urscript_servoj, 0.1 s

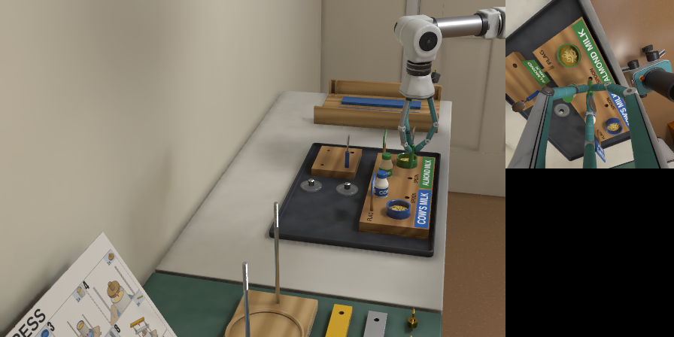R joints 96 77 -92 113 -90 91 91, 429 -343 122, 1 -1 -100, -57 82 -1, 7, tips 0 -8 199, 9 5 199, -9 5 199. Torso joints 321. Base. Camera 229 1260 836, 34 -83 -44, -93 -36 -3
servoj([1.6784, 1.3440, -1.6042, 1.9650, -1.5704, 1.5804, 1.5796])
rq_move(245)
set_thumb([0.000, -0.008, 0.199])
set_index([0.009, 0.005, 0.199])
set_middle([-0.009, 0.005, 0.199])
set_torso([0.321])
set_base([0.000, 0.000, 0.0000])

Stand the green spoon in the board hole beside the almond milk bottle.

servoj([1.6483, 1.3468, -1.6173, 1.9685, -1.5896, 1.5421, 1.5800])
rq_move(255)
set_thumb([0.000, 0.001, 0.195])
set_index([-0.004, -0.002, 0.193])
set_middle([0.003, -0.002, 0.193])
